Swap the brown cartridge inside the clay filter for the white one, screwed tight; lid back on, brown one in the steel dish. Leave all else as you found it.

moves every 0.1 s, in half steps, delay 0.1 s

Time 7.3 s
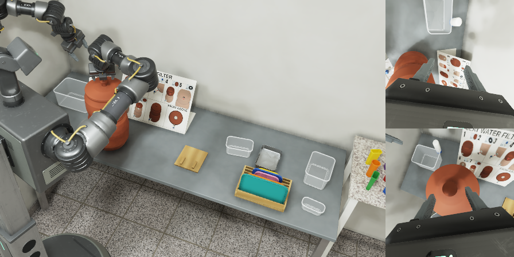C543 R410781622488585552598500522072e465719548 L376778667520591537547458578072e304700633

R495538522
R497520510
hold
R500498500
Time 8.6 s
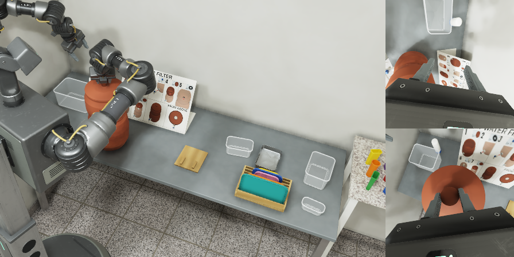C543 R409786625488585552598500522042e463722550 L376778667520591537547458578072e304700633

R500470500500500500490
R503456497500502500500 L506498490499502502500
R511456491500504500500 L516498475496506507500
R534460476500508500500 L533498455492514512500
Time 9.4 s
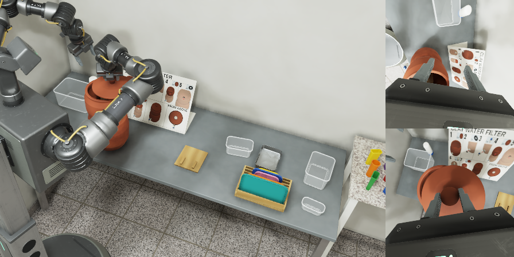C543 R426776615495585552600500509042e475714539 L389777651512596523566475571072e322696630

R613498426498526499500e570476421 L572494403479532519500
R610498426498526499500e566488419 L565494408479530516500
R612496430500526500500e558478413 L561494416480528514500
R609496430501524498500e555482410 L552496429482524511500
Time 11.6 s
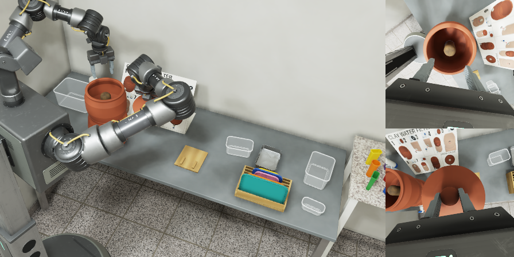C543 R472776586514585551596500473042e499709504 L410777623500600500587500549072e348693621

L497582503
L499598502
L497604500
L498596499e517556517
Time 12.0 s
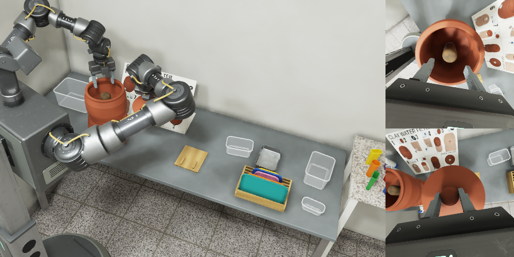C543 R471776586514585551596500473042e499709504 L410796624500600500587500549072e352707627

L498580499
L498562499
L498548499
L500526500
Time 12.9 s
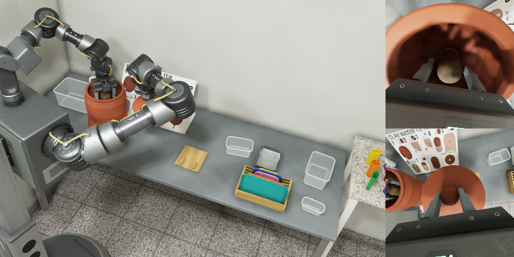C543 R471776586514585551596500473042e499709504 L410814624500600500587500549072e354716629

L498498499500500500460
L498500499500500500460
L498500499500500500490
R498496499 L498500499500500500490
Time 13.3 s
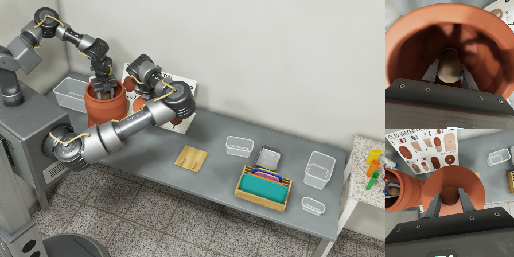C543 R471776586514585551596500473042e499709504 L410814624500600500587500549049e354716629

L498502499500496500490
L498504499500490500500
L498506499500474500500
L498506499500456500500
L498506499500436500500
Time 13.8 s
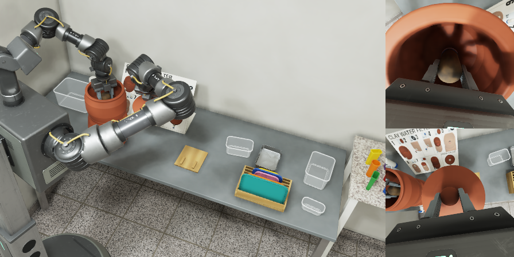C543 R471776586514585551596500473042e499709504 L410814624500600500581500559049e354717629

L498506499500416500500
L498506499500402500500
L498506499500394500500
L498504499500390500500
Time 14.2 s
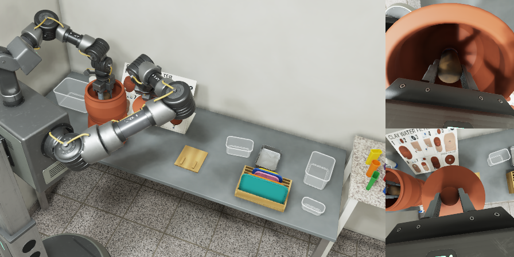C543 R471776586514585551596500473042e499709504 L410814624500600500533500595049e353722631

L498504499500390500500e499504502
L498502499500390500500
L498502499500388500500e497498500
L498500499500388500500e497496500
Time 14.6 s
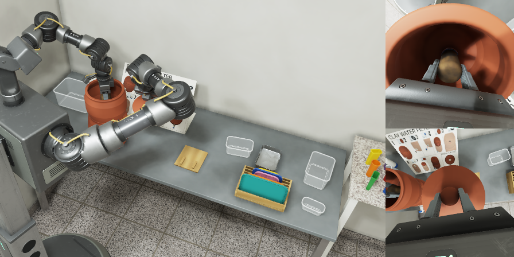C543 R471776586514585551596500473042e499709504 L410814624500600500457500590049e353723631

L498500499500388500500e500500500
L498500499500388500500e500498500
L498500499500388500500
L498500499500390500500e500500500
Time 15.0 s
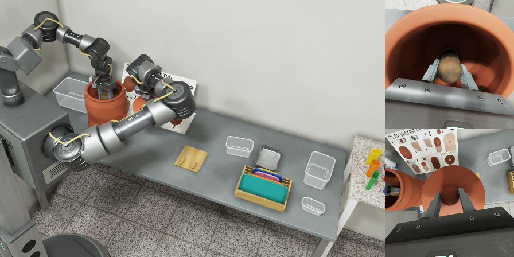C543 R471776586514585551596500473042e499709504 L410814624500600500409500541049e353722631

L498500499500388500500e497496500
L498498499500390500500
L498500499500390500500e501496498
L498500499500390500500
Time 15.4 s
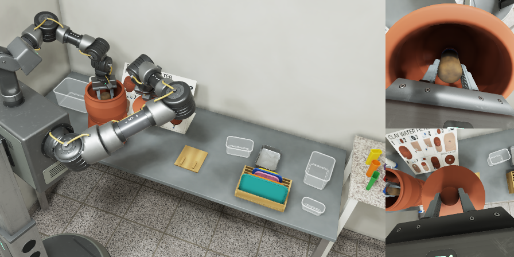C543 R472776586514585551596500473042e499709504 L410814624500600500411500454049e353722631

L498500499500390500500e501496498
L498500499500390500500e500500500
L498500499500390500500e499504502
L498500499500390500500e500500500
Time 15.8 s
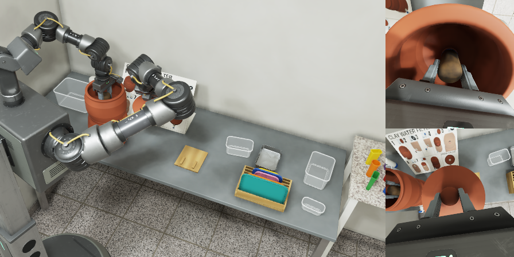C543 R472776586514585551596500473042e499709504 L410814624500600500470500405049e353722631

L498500499500390500500
L498500499500398500500e497508503
L498500499500412500500e500500500
L498500499500438500500e503492497
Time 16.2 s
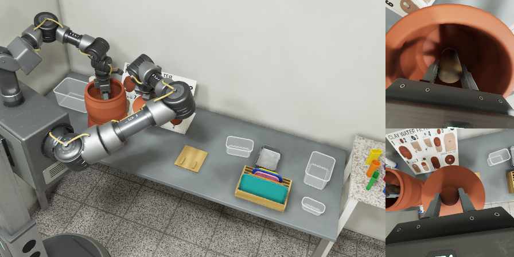C543 R471776586514585551596500473042e499709504 L410814624500600500543500410049e353723631

L498500499500468500500
hold
hold
L498500499500504500514
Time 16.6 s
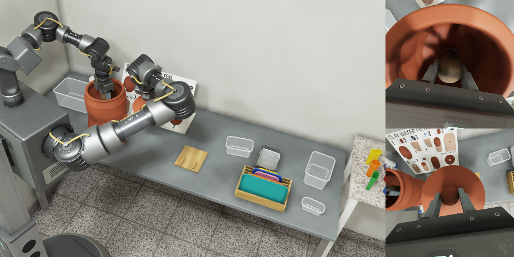C543 R472776586514585551596500473042e499709504 L410814624500600500561500421049e353722631

L498500499500506500500
L498500499500512500500
L498500499500524500500
L500498500500548500500
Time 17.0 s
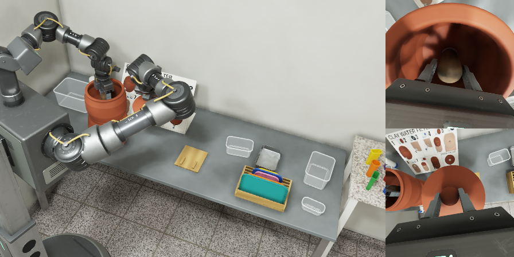C543 R471776586514585551596500473042e499709504 L409814624500600500557500418063e353722631

L500498500500570500500e504478493
L498498499500590500500
L498498499500600500500
L498500499500606500500
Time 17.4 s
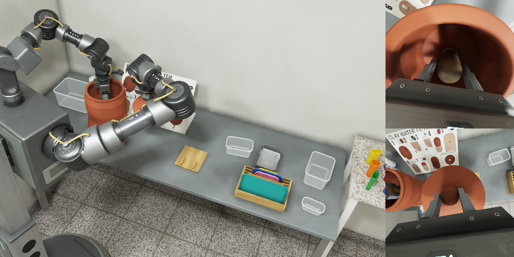C543 R471776586514585551596500473042e499709504 L410814624500600500515500401063e354719630

L500500500500606500500e506478490
L499500502500606500500
L500498500500606500500
L498498499501606498500e508476488
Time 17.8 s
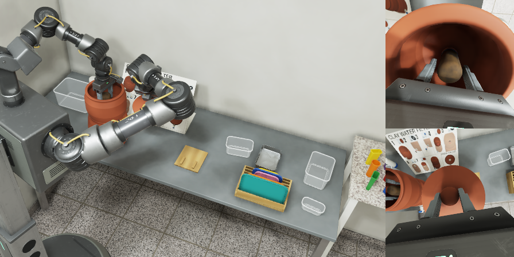C543 R471776586514585551596500473042e499709504 L409814624500600500435499424063e355714627

L498498499501606498500e502488494
L498500499500606500500
L498500499500606500500e500500500
L500498500500606500500
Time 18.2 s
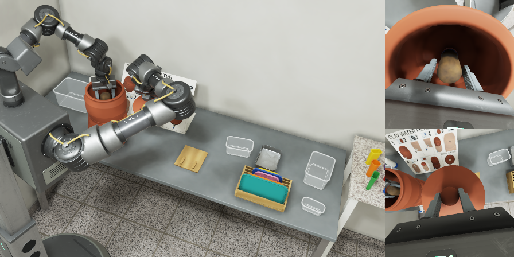C543 R471776586514585551596500473042e499709504 L409814624500600500402500481063e356712626

L500500500500606500500e497504503
L500498500500606500500
L498500499500606500500e499500502
L498498499500606500500e497502503
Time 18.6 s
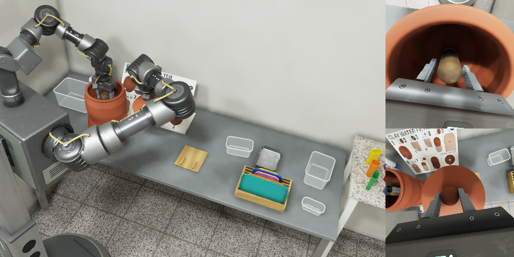C543 R471776586514585551596500473042e499709504 L410814624500600500421500562063e356711626

L498500499500608500500
L500500500500606500500e499504502
L498498499500606500500
L498500499500606500500e495502503
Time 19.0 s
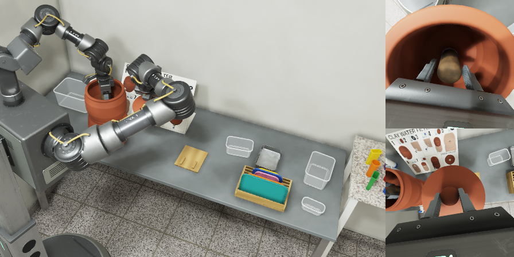C543 R471776586514585551596500473042e499709504 L410814624500600500486500599063e356712626

L498498499500606500500
L498500499500606500500e497504503
L500498500500604500500
L500500500500590500500
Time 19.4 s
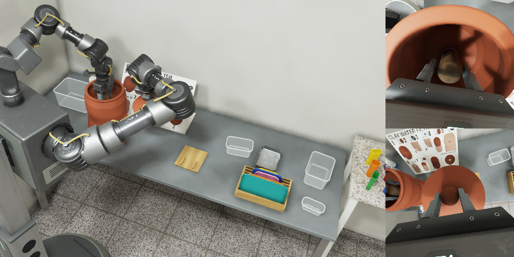C543 R471776586514585551596500473042e499709504 L409813624500600500551500586063e356712626

L500498500500572500500e497504503
L498500499500544500500
hold
hold
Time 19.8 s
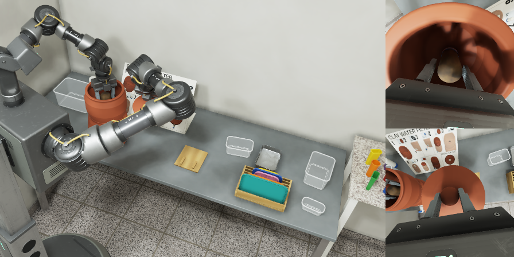C543 R472776586514585551596500473042e499709504 L410814624500600500587500549063e356712627

hold
hold
L498498499500498500460
L498498499500494500460
L498500499500488500460
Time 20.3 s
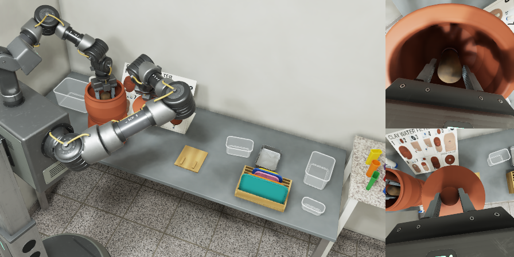C543 R472776586514585551596500473042e499709504 L410813624500600500586500550049e356712627

L498500499500476500460
L498500499500454500490
L498500499500428500490
L498500499500406500490
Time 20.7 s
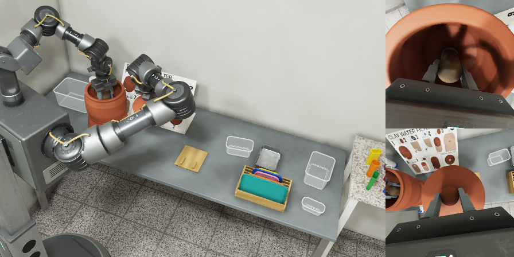C543 R472776586514585551596500473042e499709504 L410813624500600500566500575048e355714628

L498500499500392500500
L498500499500386500500
L498500499500384500500
L498500499500382500500
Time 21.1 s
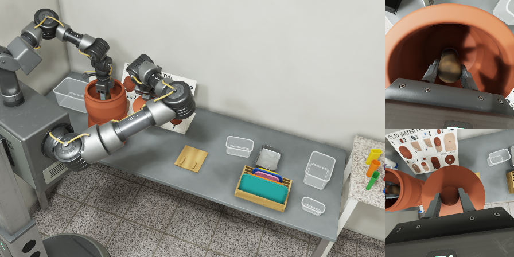C543 R472776586514585551596500473042e499709504 L410813624500600500503500600048e354718630

L498500499500382500500
L498500499500382500500e497508503
L498500499500384500500e497496500
L498500499500384500500e498492499
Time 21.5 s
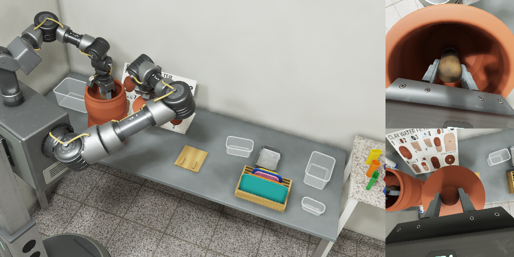C543 R471776586514585551596500473042e499709504 L410813624500600500421500561048e353722631

L498500499500384500500e500498500
L498500499500384500500e499502502
L498500499500382500500e500500500
L498500499500382500500
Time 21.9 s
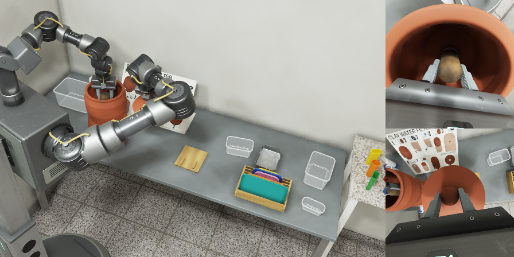C543 R471776586514585551596500473042e499709504 L410813624500600500402500482048e353722631

L498500499500384500500e501498498
L498500499500384500500
L498500499500384500500e501496498
L498500499500382500500e501496498
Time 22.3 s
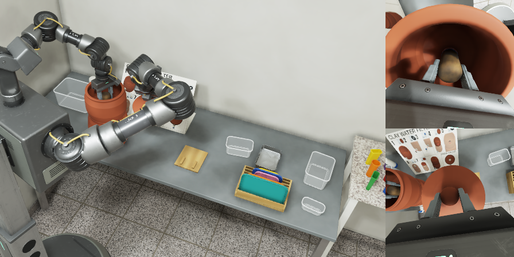C543 R471776586514585551596500473042e499709504 L410813624500600500447500415048e353722631

L498500499500382500500e500500500
L498500499500384500500e500500500
L498500499500386500500
L498500499500400500500
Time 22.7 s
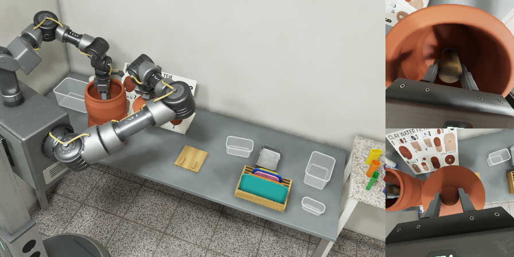C543 R472776586514585551596500473042e499709504 L410813624500600500527500404048e353722631

L498500499500420500500e500512503
L498500499500454500500
hold
hold
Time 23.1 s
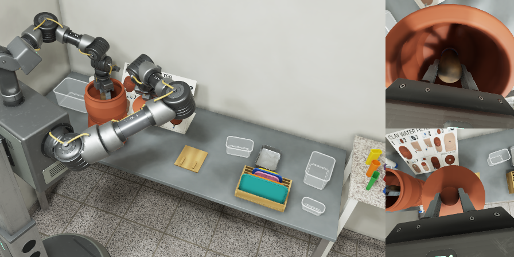C543 R471776586514585551596500473042e499709504 L410813624500600500560500420048e352724632

hold
L498500499500502500514
L498500499500504500500
L498500499500512500500
L500500500500524500500
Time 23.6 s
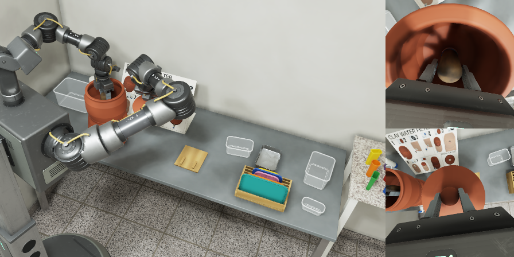C543 R471776586514585551596500473042e499709504 L409813624500600500559500419062e352724632

L500498500500548500500
L500498500500570500500
L498498499500590500500e504480493
L498500499500600500500
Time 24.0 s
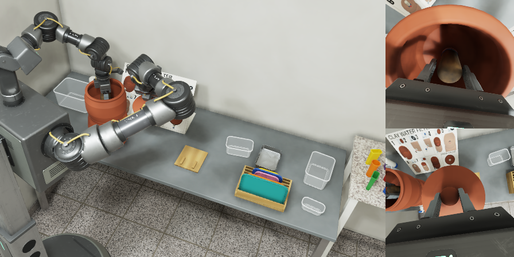C543 R471776586514585551596500473042e499709504 L409813624500600500515500401062e353721631

L498498499500606500500
L500498500500606500500e509476489
L500498500500606500500
L498500499500606500500
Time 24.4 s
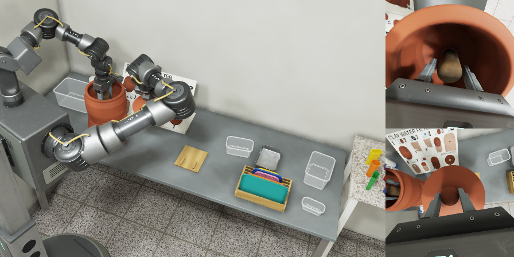C543 R471776586515585551596500473042e499709504 L410813624500600500450500413062e354718629

L498500499500606500500
L498500499501606498500e508476488
L500498500501606498500
L498498499500606500500
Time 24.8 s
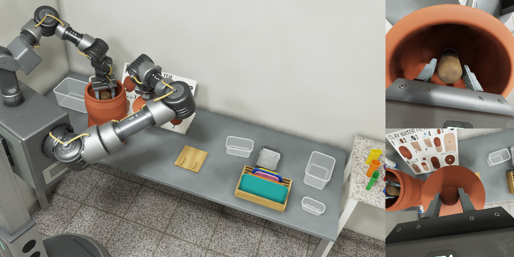C543 R471776586514585551596500473042e499709504 L409813624500600500402500481062e356712627

L498498499500606500500e503496497
L500500500500606500500e497506503
L500500500500608500500
L499500502500606500500e500500500
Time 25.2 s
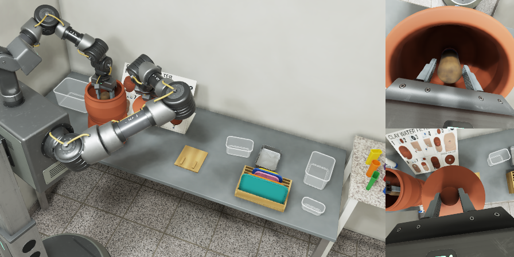C543 R471776586514585551596500473042e499709504 L410813624500600500411500546062e356712626

L498498499500606500500e497502503
L498500499500606500500
L498498499500606500500e499502502
L500498500500606500500
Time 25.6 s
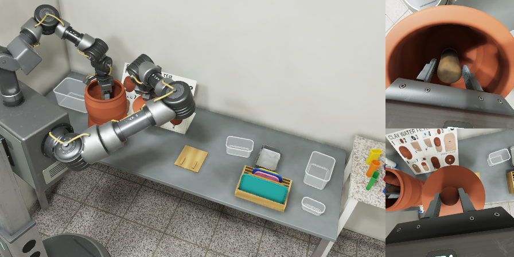C543 R471776586514585551596500473042e499709504 L409813624500600500477500597062e356711626

L500500500500606500500e497504503
L498500499500608500500
L498500499500606500500e497504503
L498498499500604500500
